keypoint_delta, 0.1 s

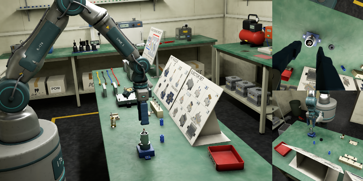R -8 521 1231, -1 100 2, -17 -2 99, 49. Base. Camera 684, -2 30 95, 100 7 0

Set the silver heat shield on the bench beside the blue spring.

R501534489500498496500501496 B500500500
